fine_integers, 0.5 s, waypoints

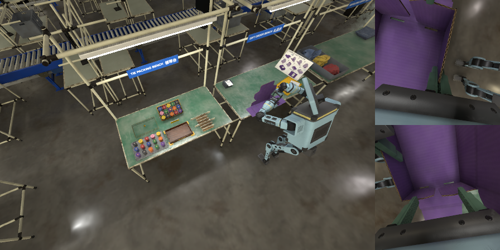R 537 -123 895, -3 7 -100, 100 2 -3, 91. L 448 -17 840, 0 -38 -93, -100 -1 0, 3. Base. Camera -235 1539 2548, 48 -20 -85, -43 -90 -4
53690,-12325,89539,-21479,-21944,-367,9116,44820,-1684,83953,20182,-19992,3953,267,0,0,0

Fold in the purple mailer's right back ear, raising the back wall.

53364,-12422,87827,-21609,-22077,-637,9171,45315,-1707,83654,20508,-19798,4009,17,22,2,1
